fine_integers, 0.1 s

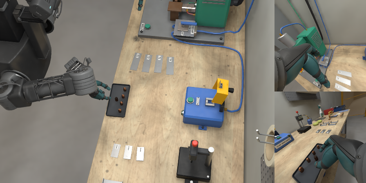R 375 3 57, 72 20 -67, 26 -97 -1, 25, tips 15 19 124, 15 75 126, 6 44 74, -10 40 66. L 557 291 425, 11 -7 -99, -73 -68 -4, 96, tips 15 12 123, 21 -106 124, 4 -106 125, -13 -107 122. Base. Camera 775 -922 1537, -14 54 -83, 98 17 -6
37467,291,5725,-27472,-3570,-12280,2516,1495,1913,12442,1532,7490,12552,604,4368,7447,-995,4013,6600,55651,29083,42529,28611,-12462,2042,9600,1502,1195,12310,2112,-10563,12425,399,-10616,12531,-1257,-10692,12153,0,0,0

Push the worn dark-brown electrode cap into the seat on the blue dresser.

37615,302,5143,-27435,-3652,-12322,2533,1464,1919,12469,1503,7431,12552,601,4376,7449,-996,3944,6602,55644,29075,42567,28608,-12456,2046,9600,1501,1195,12310,2112,-10562,12425,399,-10616,12531,-1257,-10692,12153,1,-2,0
